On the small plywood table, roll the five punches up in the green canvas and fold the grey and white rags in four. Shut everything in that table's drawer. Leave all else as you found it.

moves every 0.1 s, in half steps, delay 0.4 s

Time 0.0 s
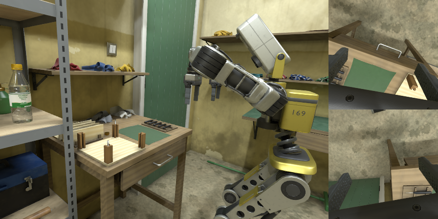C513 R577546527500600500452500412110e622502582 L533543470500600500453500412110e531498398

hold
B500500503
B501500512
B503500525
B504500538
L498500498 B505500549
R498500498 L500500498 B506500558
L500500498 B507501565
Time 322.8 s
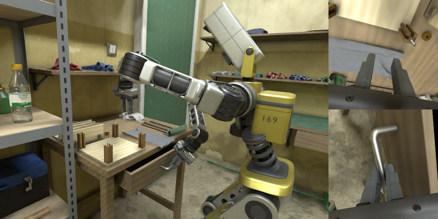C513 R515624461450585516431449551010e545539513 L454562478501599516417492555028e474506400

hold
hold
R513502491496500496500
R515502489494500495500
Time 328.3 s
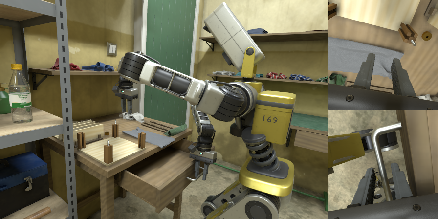C513 R545624439495598481420507559027e549547517 L454562478501599516417492555028e474506400

R500432522502504502500
R495424532504508502500
R491422537504510502500
R490428539504512502500
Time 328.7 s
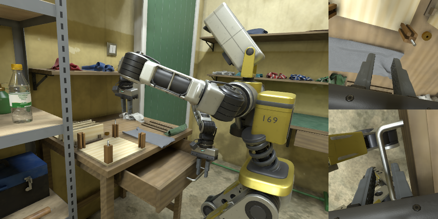C513 R546617439495598481420507559027e549542520 L454562478501599516417492555028e474506400

R490444539500520502500e527458539
R487460537494526499500e534472541 Le500500502
R487472537492530497500
R487478537492530495500
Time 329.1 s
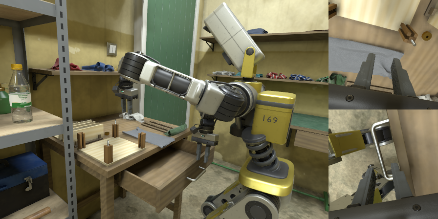C513 R545601446492598484424504564027e553531527 L454562478501599516417492555028e474506400

R487480537492530497500
R485480537492530497500
R487478537492530497500
R485478537492530497500
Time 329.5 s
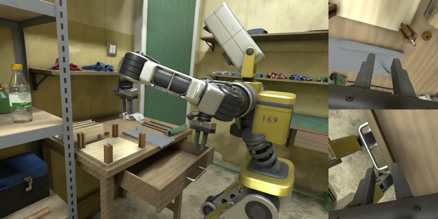C513 R543593455489598482438507578027e561527536 L454562478501599516417492555028e474506400

R487480537492530497500
R487480535494530497500
R487482531494526497500
R490484525494522497500
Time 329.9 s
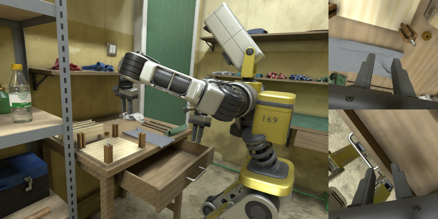C513 R540588463487597479457514589027e570526543 L454562478501599516417492555028e474506400

R492490519496516498500
R495492514498512498500
R497496508
hold
